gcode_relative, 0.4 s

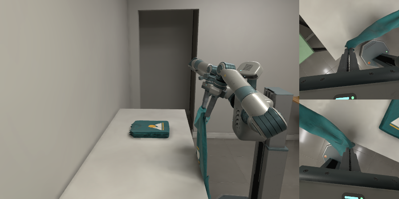R 344 -51 357, 19 7 -98, 33 -94 0, 2. L 365 333 426, 27 -14 -95, -44 -90 1, 4. Base. Camera 519 1470 819, 14 -95 -27, -99 -14 -1

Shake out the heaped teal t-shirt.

T1 G91 G1 X37.0 Y-0.1 Z-47.1 A0.1 B-0.3 C-0.7 S0.8
T2 G91 G1 X47.4 Y-0.9 Z-49.1 A0.7 B1.4 C4.4 S0.0
